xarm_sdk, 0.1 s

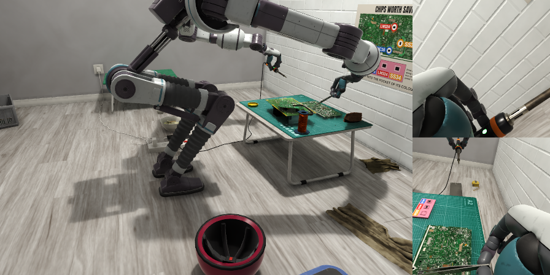R 895 -25 356, -31 15 -94, 39 92 2, 0, tips 24 48 133, 29 65 135, 9 55 79. L 845 549 425, 23 30 -92, -97 -2 -25, 17, tips 22 -39 154, 32 -76 153, 5 -76 151. Base. Camera -276 -1387 843, 28 88 -39, 95 -31 -2
right.set_servo_cartesian([895.3, -24.7, 355.9, 178.8, -20.4, 157.6])
right.set_gripper_position(0)
right.move_thumb(24.3, 48.2, 132.9)
right.move_index(28.5, 65.2, 135.1)
right.move_middle(8.8, 55.0, 79.1)
left.set_servo_cartesian([844.5, 548.6, 425.0, -164.8, 16.7, -84.1])
left.set_gripper_position(120)
left.move_thumb(22.1, -38.7, 154.4)
left.move_index(31.9, -76.2, 152.9)
left.move_middle(5.2, -75.6, 151.5)
base.move(0.0, 0.0, 0.0)

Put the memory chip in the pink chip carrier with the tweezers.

right.set_servo_cartesian([877.1, -10.2, 357.2, 177.8, -19.8, 147.9])
right.set_gripper_position(4)
right.move_thumb(26.1, 58.2, 128.1)
right.move_index(29.6, 55.3, 129.6)
right.move_middle(8.8, 55.1, 79.1)
left.set_servo_cartesian([844.1, 548.4, 425.9, -164.8, 16.8, -84.1])
left.set_gripper_position(15)
left.move_thumb(22.5, -56.3, 149.4)
left.move_index(31.3, -67.9, 150.4)
left.move_middle(5.6, -70.1, 148.8)
base.move(-0.3, 0.0, 0.0)
